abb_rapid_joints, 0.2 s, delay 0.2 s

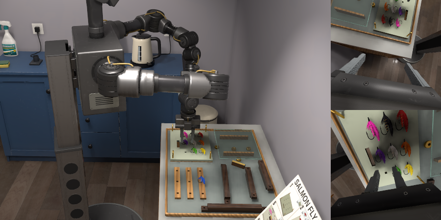R joints 89 19 -112 117 -71 -12 115, 414 -141 892, 1 -1 -100, 95 -31 1, 35. L joints 93 33 -106 95 -56 19 50, 527 149 972, -12 -43 -90, -96 27 0, 110. Torso joints 794. Base. Camera -81 -1517 1850, 24 84 -48, 96 -26 1
T_ROB_R: MoveAbsJ [88.5,19.0,-112.0,117.2,-71.0,-11.9,114.7], vmax, fine, tool0;
T_ROB_R: g_MoveTo 35.5;
T_ROB_L: MoveAbsJ [93.2,33.2,-106.0,95.2,-55.7,19.1,50.0], vmax, fine, tool0;
T_ROB_L: g_MoveTo 110.0;
Set_torso [794.3];
Set_base [0.0,0.0,0.0];

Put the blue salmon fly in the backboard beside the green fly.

T_ROB_R: MoveAbsJ [90.0,34.9,-115.7,122.9,-68.1,-14.0,102.9], vmax, fine, tool0;
T_ROB_L: MoveAbsJ [93.1,33.2,-106.0,95.2,-55.7,19.0,50.0], vmax, fine, tool0;
